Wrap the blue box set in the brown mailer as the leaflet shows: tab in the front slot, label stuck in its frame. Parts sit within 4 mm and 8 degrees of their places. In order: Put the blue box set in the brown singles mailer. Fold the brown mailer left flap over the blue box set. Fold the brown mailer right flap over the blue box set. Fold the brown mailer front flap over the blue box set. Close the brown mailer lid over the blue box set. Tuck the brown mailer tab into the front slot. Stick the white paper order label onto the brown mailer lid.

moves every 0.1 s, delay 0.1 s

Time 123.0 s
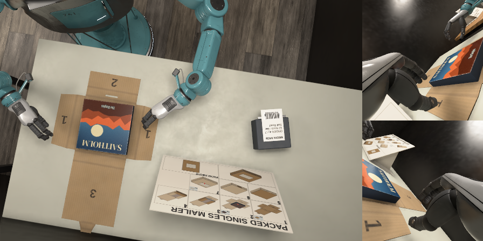C586 R380770260538578450547437438045t515517624i521577625m504577625e283745327 L475770270452579463563561548044t515484625i521425626m504424625e526757367

hold
hold
R512500502498499502500 L489501494498501499500i500499500
R524501505496498503500 L477501488495502499500e492502485
R533502506494497504500 L469501482493504498500
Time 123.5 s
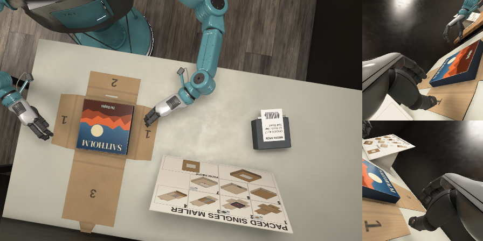C586 R383770260537578449549437440045t515517624i521577625m504577625e285749324 L473770269451578462564562545045t515483625i521424625m504423625e524758364

R537501507493497505500 L466501481492504497500
R539502507494497506500 L464501480492504497500
R536505506494497505500 L465503481493503498500
R526513504496498503500 L473511487495502499500
R516519502498499502500 L482519494497501499500
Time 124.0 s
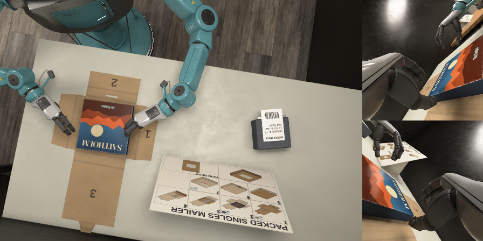C586 R400772263534575443556435449045t515517624i521577625m504577625e298761314 L457771260451575456569564533045t515483625i521423625m504423625e516761354

R510519500e508511499 L489521498
R508515499 L491517500499500500500
R508508499 L492510501
R508503500 L492503501e499499500
R508501499 L491501502e500497499
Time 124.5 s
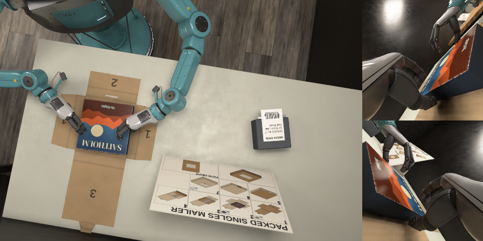C586 R407780264533574442558435450045t515517624i521577625m504577625e304768313 L450779258452574454570565531045t515483625i521423625m504423625e511766353

R507500499 L492499502
R505500499 L494500501
Rt503503500 L496501500t503496500
Lt505495500
Rt505506500 Lt505494500
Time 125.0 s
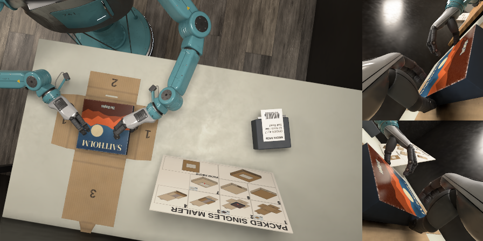C586 R409780263532575442558436450049t512513624i521577625m504577625e307768312 L447779258452575453570564531049t512487624i521423625m504423625e511765352

L497500500t506493499
R501499499t506507500 L497498500
R501496499t507507500 L497496500t507492499
R502495500t507508500 L496494500500501501500t507491500
R502494500t506509500 L496494499t507489500
R501495500500501499500t506511500 L495495498500501501500t507488500
R499497500 L494497498t507487499
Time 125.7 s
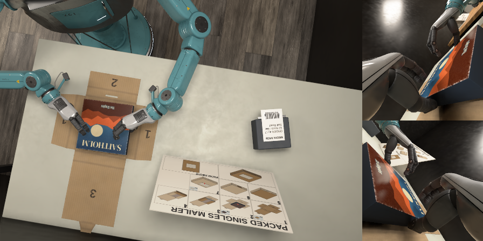C586 R409779263532575442559436450050t514512624i521577625m504577625e307768311 L447778258452575454570564530050t514488624i521423625m504423625e511764352

R500499501t507513499 L494500498500501501500t507487499
R501500501t507514499 L495502499t507486499
R502501501 L496503500501501501500t507486499
R502502500t508515498 L497502501t507486499
R501502501t508515498 L498502501t507486498
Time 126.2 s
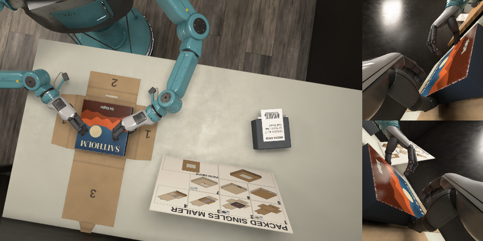C586 R408779263531575442558436449049t514513625i521577625m504577625e306768312 L447779257452575454571564530048t514486625i521423625m504423625e510765350

R500501501t508515498 L500501500t507486498
R498500502 L503500500
R496499502 L506498499
R494498502 L511493498
R493496502t503507499 L517487499
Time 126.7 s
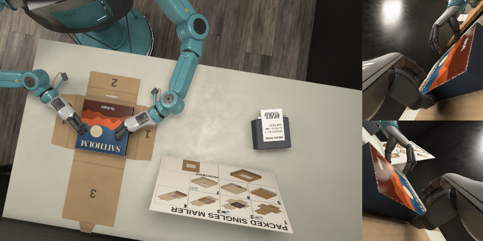C586 R406780263532575442558436449040t519522624i521577625m504577625e304767314 L449780256451575455571564530040t519478624i521423625m504423625e510765350

R493488502500501499500t501504499 L527484505502498501500t501496500
R495481501501501498500t500499500 L536485513506497502500t496507501e523488516
R500480501505502495500t496492501 L541487521508496503500t495510501e528487524
R504484501508504493500t495490501 L542490526510495503500t495509501
R506487501508504493500 L536493525509495503500
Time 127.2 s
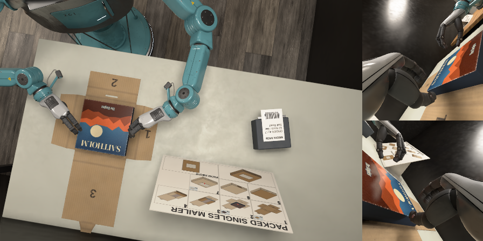C586 R404774264534575443555435447037t520525623i521577625m504577625e302765313 L464773261451576458568564537040t518478624i521423625m504423625e518760357

R505491500507503494500 L528495520507496502500
R502496499505502496500 L515497511504498501500t500501500
Lt500501500
L500500500
hold
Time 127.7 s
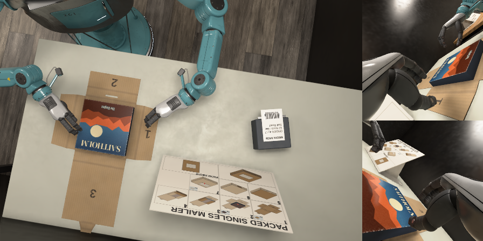C586 R406770264538578450546437437044t516517624i521577625m504577625e305765311 L476770270451579463563562547045t515483624i521423625m504423625e525757366

R502500500 L501502500
R510502499 L502511499
R517505497e517506492 L503520499
R515509497 L503523499
R507511499 L502521500
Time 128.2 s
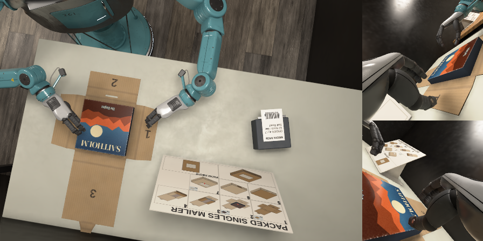C586 R410771264538578450546437437044t516517624i521577625m504577625e309767309 L476775270450579463563562547045t515483624i521423625m504423625e524759366

R502513500 L499516500
R501512500 L497511501
R501507500 L495506501
Rt499497501 L494502501
Rt499495501 L495502500
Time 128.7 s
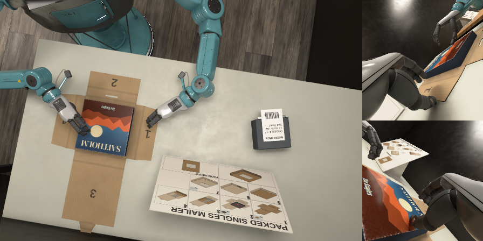C586 R412775264538578449546437438041t515521623i521577625m504577625e310769310 L476782270451579463563562547044t515482624i521423625m504423625e523763367

Rt499494501
Rt500493501
Rt500492501 Lt502501500
Rt500491501 Lt503501500
Rt500491501
Rt500490501 L498501500t503501501
Rt500489501 L498496500t504501501
Rt500489501 L498490500e504493499
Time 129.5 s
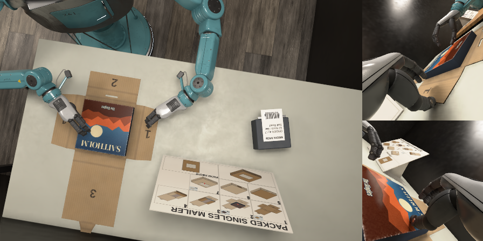C586 R412775264538578450546437438042t515520624i521577625m504577625e311769310 L475781270451579463563561547046t513484624i521423625m504423625e523763367

Rt500488501 L497485500
L496483500t505499500
Rt500487501 L494482501t505498500
L491481502t505497500
Rt500487501 L486478503
